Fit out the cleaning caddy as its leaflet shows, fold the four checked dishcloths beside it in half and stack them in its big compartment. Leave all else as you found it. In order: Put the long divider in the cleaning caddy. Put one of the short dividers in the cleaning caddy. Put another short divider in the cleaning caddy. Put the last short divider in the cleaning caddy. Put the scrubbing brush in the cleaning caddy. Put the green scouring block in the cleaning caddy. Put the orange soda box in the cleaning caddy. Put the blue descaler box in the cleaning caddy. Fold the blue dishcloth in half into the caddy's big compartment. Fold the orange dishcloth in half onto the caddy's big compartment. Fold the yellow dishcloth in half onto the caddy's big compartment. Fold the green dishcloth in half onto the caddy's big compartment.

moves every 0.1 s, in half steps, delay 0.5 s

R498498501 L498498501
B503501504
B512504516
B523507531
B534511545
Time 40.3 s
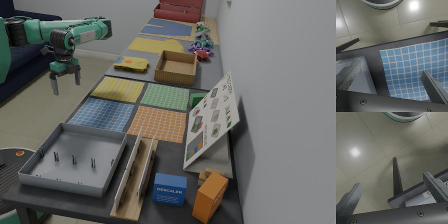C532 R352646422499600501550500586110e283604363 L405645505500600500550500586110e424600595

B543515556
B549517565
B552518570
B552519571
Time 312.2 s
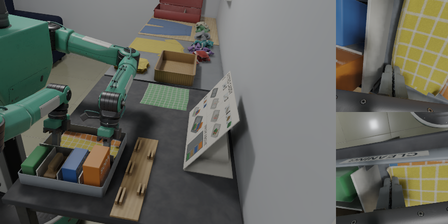C532 R409677443495595470514531594012e398603371 L458677436495594466514534593007e464620546

R499498503500500500505 L498498501500500500505
hold
hold
hold
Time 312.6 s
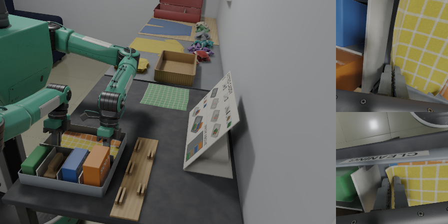C532 R409677443495595470514530594008e398603371 L458677436495594467514534593008e464620547

hold
R499494503 L498494504
R498488501 L498486504
R498480501 L498480501
R499474503 L498474501
R499468506 L499468506
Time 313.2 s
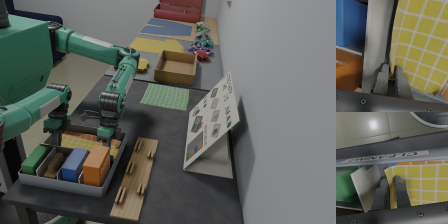C532 R409677443495595470514530594013e398603371 L458677436495594467514534593013e464620546

R500464510500500500507 L500464510500500500507
R501462516508500497500 L500460517509500499500e502468499
R500462522515500497509 L502460523518500497510e500456486
R500462524518500497500 L502460523519500496500
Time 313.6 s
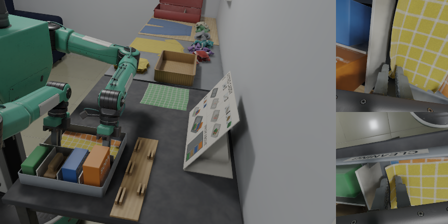C532 R409672443495595470514530594013e398600371 L458673436495594467514534593013e464618546

R503462525518500497506 L501462526519500496506
R505462528518500497500 L502460528519500496500
R503464529516500499505 L502460528518500497505
R502464528516500499500 L501462526518500497500
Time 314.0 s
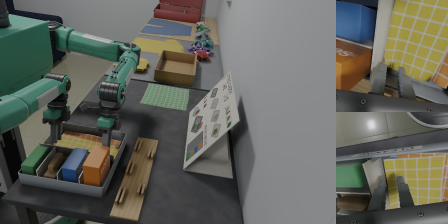C532 R409665446497597476514525596025e396596370 L458666439496596473514528595026e465611546

R503466525513500498504e491486494 L503466525516500499503
R502472520513500498500 L502470520513500498500
R501476519511500498500 L501476519512500499500
R500482514507500500500 L500482514509500499500
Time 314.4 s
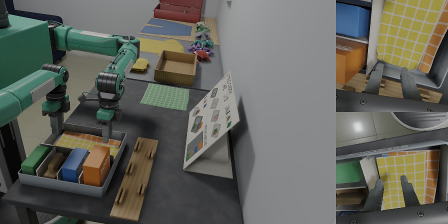C532 R410656452498599490514510598036e393595368 L459656445498599488515512598037e464603544

R498488511504500499500 L500486510506500498500
hold
R499496503 L499496503502500499503
hold
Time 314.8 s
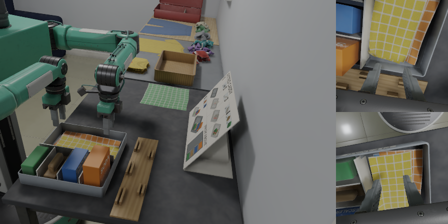C532 R411651455500600498515502599040e391592367 L460651448499600497515503599040e463598542

hold
hold
hold
hold
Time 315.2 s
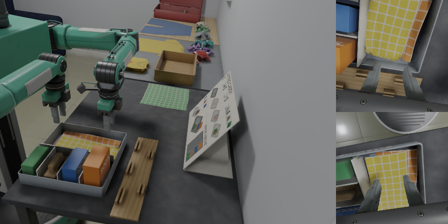C532 R411650457500600500515500599040e391592367 L460650449500600500515500599043e463596542

B500503500
B498512500
B496526500
B495539500
B494550500
R499498506 B492557500
B492560499
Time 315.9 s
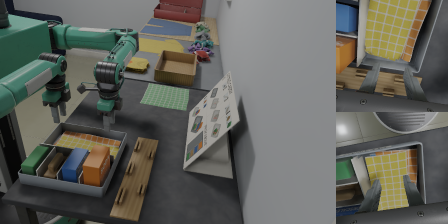C532 R411650457500600500515500599040e392592369 L460650450500600501515499599043e463596544

B492560499
B492558500
B493552501
B494543500
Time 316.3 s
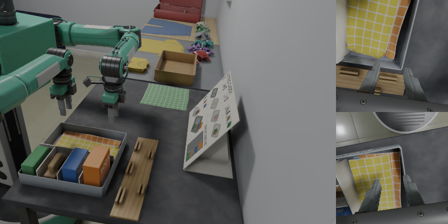C532 R414650476500600500515500599040e395592390 L463650469500600500515500599043e466596565

B496532500
B498519500
hold
hold
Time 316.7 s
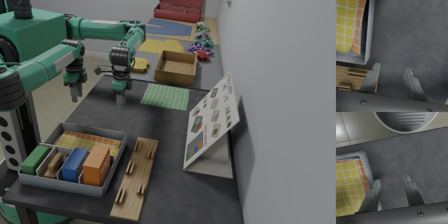C532 R418650504500600500515500599040e398592414 L467650497500600500515500599043e470596589

hold
L497498502
R499498506500500500500
R499498506
